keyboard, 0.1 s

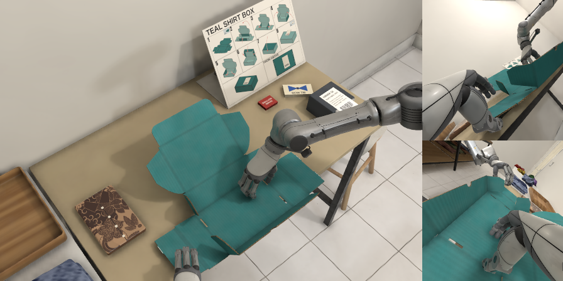R 163 1127 752, 5 100 5, -78 7 -63, 56, tips 13 15 134, 25 87 135, 7 88 135, -11 87 131. L -46 1115 489, -8 64 76, 8 77 -64, 56, tips 13 -15 134, 25 -87 135, 6 -87 135, -12 -87 131. Base. Camera 1148, 1 77 64, 100 -1 0

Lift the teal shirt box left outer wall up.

R> x1 L> d5 r19 w4 e3 x1
